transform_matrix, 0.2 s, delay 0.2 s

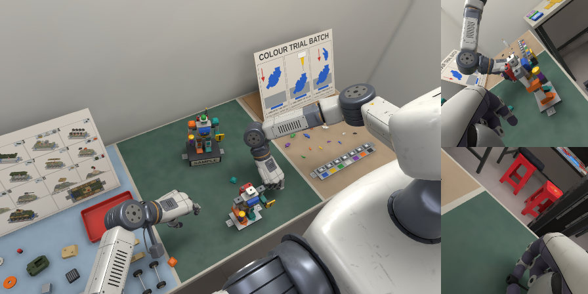R 413 -141 24, -1 -1 -100, -99 -14 1, 1, tips 18 36 106, 19 57 107, 6 45 62, -11 43 56, -22 42 51. L 383 203 153, 2 -26 -97, -9 96 -26, 25, tips 14 -19 124, 15 -75 125, 6 -43 74, -10 -40 66, -21 -39 59. Base. Camera 40 340 960, 51 -34 -79, -50 -87 5
right matrix: 0.143 -0.990 -0.009 0.413 -0.990 -0.143 -0.013 -0.141 0.012 0.011 -1.000 0.024; gripper: 0.001; thumb: 0.018 0.036 0.106; index: 0.019 0.057 0.107; middle: 0.006 0.045 0.062; ring: -0.011 0.043 0.056; little: -0.022 0.042 0.051
left matrix: -0.995 -0.093 0.023 0.383 -0.096 0.962 -0.256 0.203 0.002 -0.257 -0.966 0.153; gripper: 0.025; thumb: 0.014 -0.019 0.124; index: 0.015 -0.075 0.125; middle: 0.006 -0.043 0.074; ring: -0.010 -0.040 0.066; little: -0.021 -0.039 0.059
base: 0.000 0.000 0.000

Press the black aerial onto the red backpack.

right matrix: 0.238 -0.971 -0.008 0.410 -0.971 -0.237 -0.014 -0.146 0.012 0.011 -1.000 -0.001; gripper: 0.000; thumb: 0.019 0.042 0.103; index: 0.020 0.051 0.104; middle: 0.006 0.044 0.063; ring: -0.011 0.044 0.055
left matrix: -0.995 -0.093 0.023 0.384 -0.096 0.962 -0.256 0.203 0.001 -0.257 -0.966 0.153; thumb: 0.015 -0.019 0.124; middle: 0.006 -0.044 0.074; ring: -0.010 -0.041 0.066
